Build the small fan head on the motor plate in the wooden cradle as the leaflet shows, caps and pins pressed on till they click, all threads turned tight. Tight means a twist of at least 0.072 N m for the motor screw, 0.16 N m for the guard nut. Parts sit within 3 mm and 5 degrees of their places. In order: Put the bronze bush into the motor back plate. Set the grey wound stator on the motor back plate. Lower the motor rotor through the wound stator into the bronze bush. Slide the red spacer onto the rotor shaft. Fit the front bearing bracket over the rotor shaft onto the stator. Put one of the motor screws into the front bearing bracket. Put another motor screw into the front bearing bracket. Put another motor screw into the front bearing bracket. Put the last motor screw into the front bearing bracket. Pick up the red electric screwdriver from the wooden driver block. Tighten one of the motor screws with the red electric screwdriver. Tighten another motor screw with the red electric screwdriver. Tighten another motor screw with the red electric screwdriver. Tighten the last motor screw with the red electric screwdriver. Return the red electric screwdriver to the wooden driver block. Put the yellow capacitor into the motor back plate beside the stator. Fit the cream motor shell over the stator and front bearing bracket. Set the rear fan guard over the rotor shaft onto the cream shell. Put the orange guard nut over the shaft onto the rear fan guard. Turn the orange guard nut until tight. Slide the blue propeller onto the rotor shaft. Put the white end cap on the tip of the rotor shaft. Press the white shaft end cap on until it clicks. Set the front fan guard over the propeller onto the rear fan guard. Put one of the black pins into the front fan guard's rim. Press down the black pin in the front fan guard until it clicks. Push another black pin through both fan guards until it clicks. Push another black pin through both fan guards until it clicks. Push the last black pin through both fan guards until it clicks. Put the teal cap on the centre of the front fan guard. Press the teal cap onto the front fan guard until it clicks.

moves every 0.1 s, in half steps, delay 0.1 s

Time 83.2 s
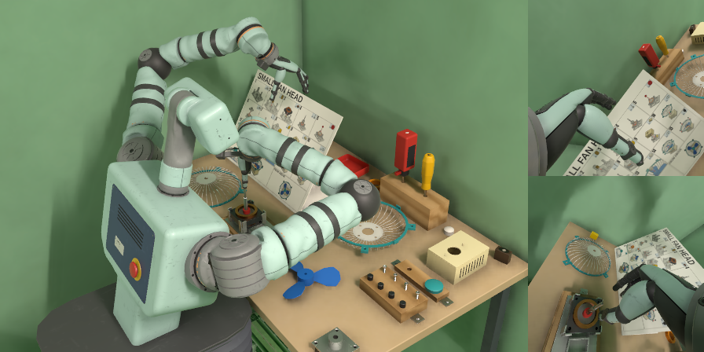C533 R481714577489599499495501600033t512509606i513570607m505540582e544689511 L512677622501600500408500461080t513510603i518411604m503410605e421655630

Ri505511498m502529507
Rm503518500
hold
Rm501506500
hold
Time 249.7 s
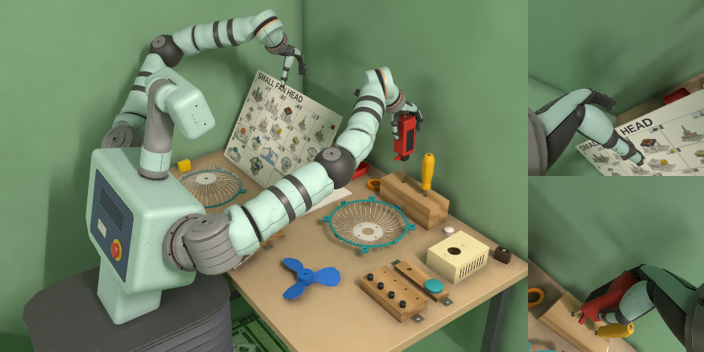C533 R588700599506600501586495551036t514514605i520562605m505562605e531676522 L515677648500600500440500420080t513510603i518411604m503410605e428650639

R501528498499500504500
R501528496499500504500
R501528496499500504500
R501522498
R499514496
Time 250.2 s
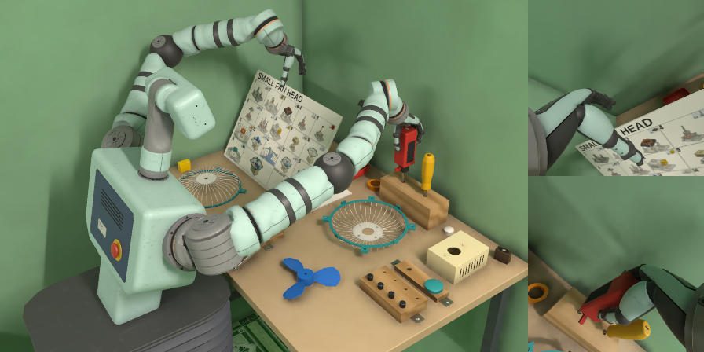C533 R589709600502600499586498551036t514514605i520562605m505562605e531680524 L515677648500600500440500420080t513510603i518411604m503410605e428649639

R497506495502500501500t501532490
hold
hold
hold
R495496494t501517497i499492498m500492498
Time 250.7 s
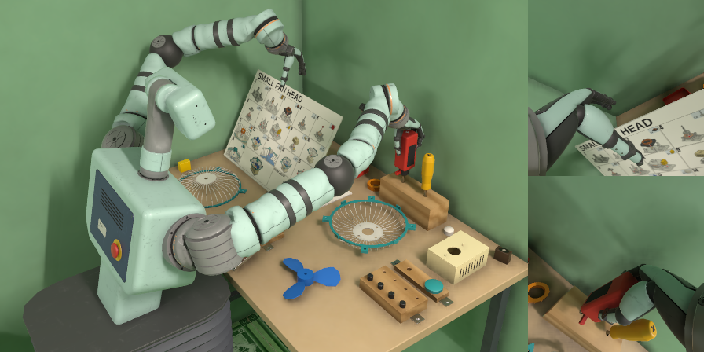C533 R589710600502600500586498551036t513514605i520562605m505563605e532681524 L515677648500600500440500420080t513510603i518411604m503410605e428649639

Rt501500500i500499500m500499500
Rt500499500i500501500m500501500
Rt500499500i500502500m500502500
Rt500499500i500503500m500502500
Rt500498500i500503500m500503500
Rt500493499i500508500m500508500
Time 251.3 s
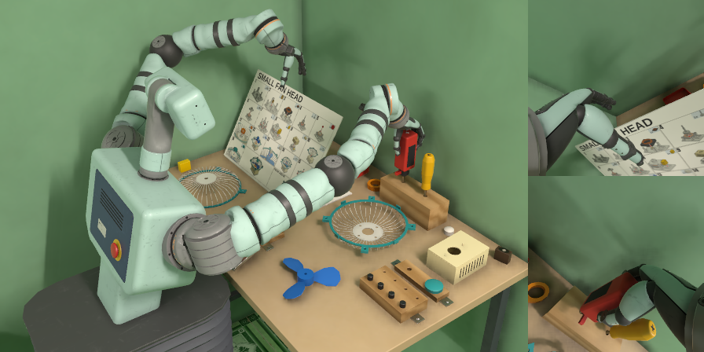C533 R589710600502600500586498551043t513510605i520565605m505566605e532681523 L515677648500600500440500420080t513510603i518411604m503410605e428649639

Rt500491499i500511500m500512500
Rt500493499m500509500
Rt500497500m500504500
Ri500501500
hold
Rt500501500
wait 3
R495482496501500498500
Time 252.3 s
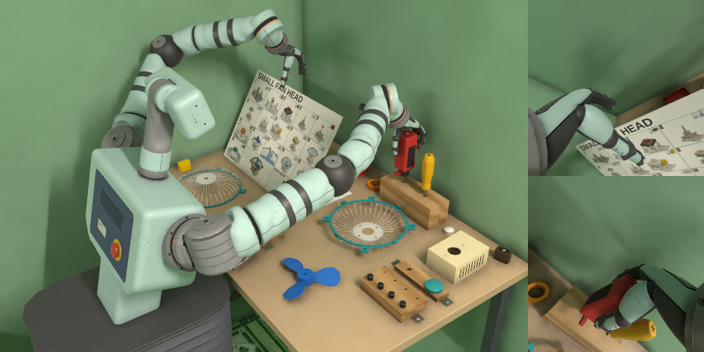C533 R589710600502600500586498551060t513503604i520576606m505576605e532681523 L515677648500600500440500420080t513510603i518411604m503410605e428650639

R495466496502500494500
R495454494502500492500
R493448494503500490500
R492442493503500488500
R492440491503500488500e496472493
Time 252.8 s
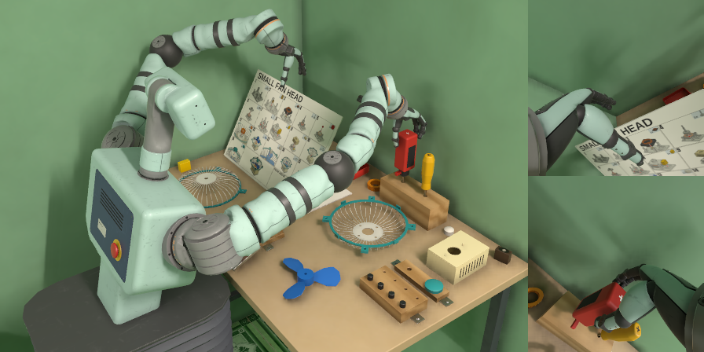C533 R589700600509600502586492551060t513503604i520575606m505576605e532676521 L515677648500600500440500420080t513510603i518411604m503410605e428650639

R493448494503500490500
R493462494502500492500
R495480496
hold
hold
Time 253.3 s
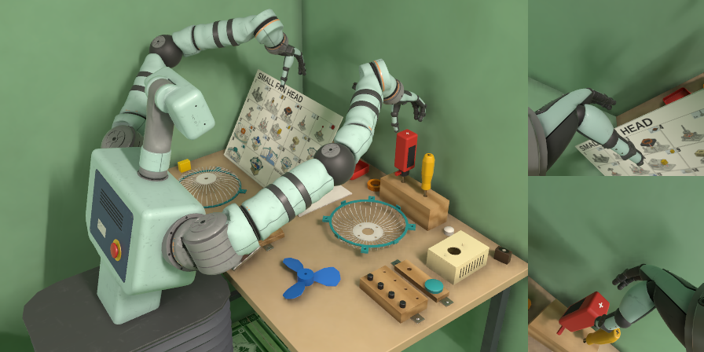C533 R588690599515599504585485550060t513503604i520575606m505576605e531671520 L515677648500600500440500420080t513510603i518411604m503410605e428650639

R497496495
hold
hold
R497498497 B497499500
B486496500
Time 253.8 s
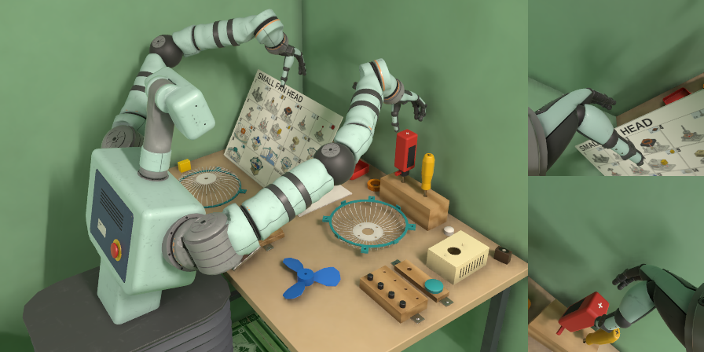C533 R588690599515599504585485550060t513503604i520575606m505576605e531671520 L515677648500600500440500420080t513510603i518411604m503410605e428649639

B472492500
B459488500
B450486500
B446485500
B448485500
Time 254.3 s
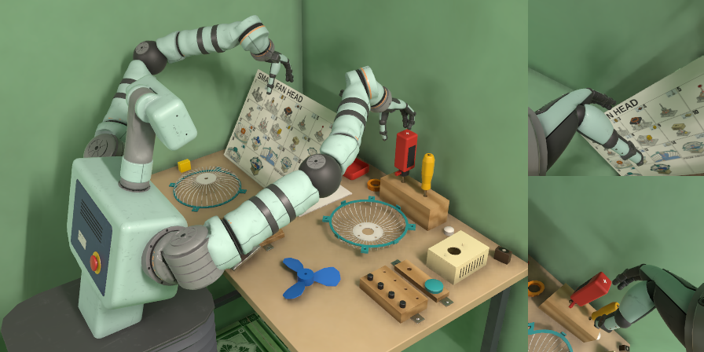C533 R574689583515599504585485550060t513503604i520575606m505576605e516671501 L501676631500600500440500420080t513510603i518411604m503410605e412649621

B455487500
B465490500
B477493500
hold
hold
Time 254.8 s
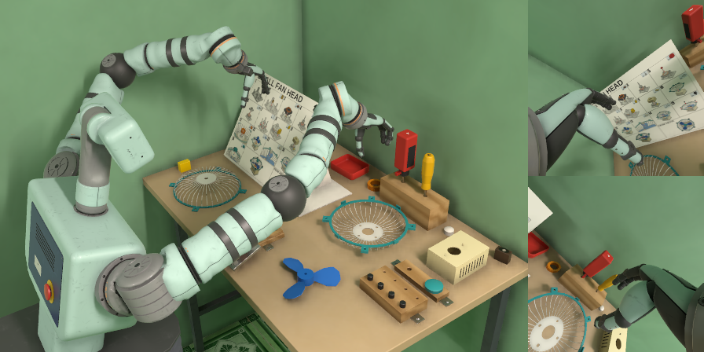C533 R561690568515599504585485550060t513503604i520575606m505576605e504672490 L488676616500600500440500420080t513510603i518411604m503410605e402650608

hold
hold
hold
hold
hold
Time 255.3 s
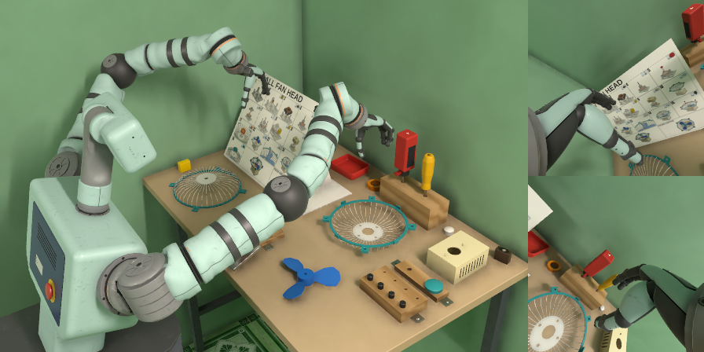C533 R561690568515599504585485550060t513503604i520575606m505576605e504671489 L488676617500600500440500420080t513510603i518411604m503410605e401649608

hold
hold
hold
R484496491500490500500t500505500i500497500m500496500
R469498487498478499500t500506500i500496500m500495500
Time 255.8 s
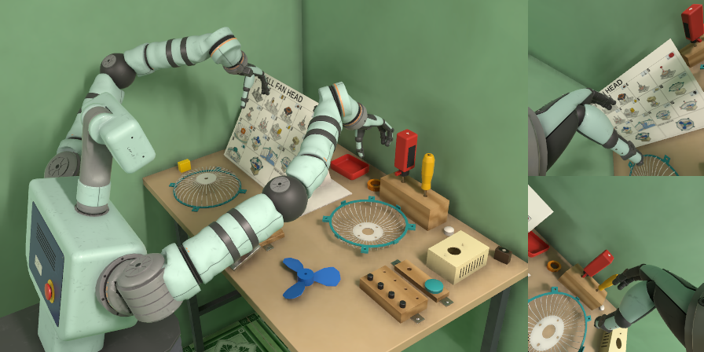C533 R561690569515599504584485551060t513503604i520575606m505576605e505671488 L489677617500600500440500420080t513510603i518411604m503410605e401649609

R451500481496462501500t500506500m500495500
R438500478495448503500t500505500i500496500m500495500
R428500475495440503500t500503500i500496500m500496500
R424500475495438503500t500503500i500499500m500499500
R424502475495436503500t501512499i500495500m500495499
